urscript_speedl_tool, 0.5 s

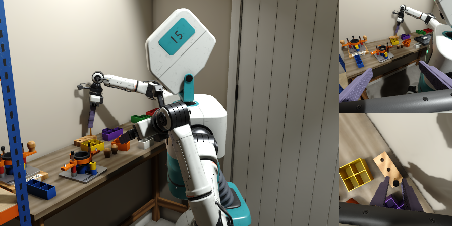R -421 580 1756, -20 98 -5, -25 0 97, 33. L -85 367 1029, -38 46 80, 85 -16 50, 128. Base. Camera 1515, 0 28 96, 100 0 0

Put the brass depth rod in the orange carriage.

speedl(in_tool([0.000, 0.000, 0.000, 0.00, 0.00, 0.00]), a=5) # right
rq_move(255) # right
speedl(in_tool([0.000, 0.000, 0.000, 0.00, 0.00, 0.00]), a=5) # left
rq_move(0) # left
set_base([0.000, 0.000, 0.000])
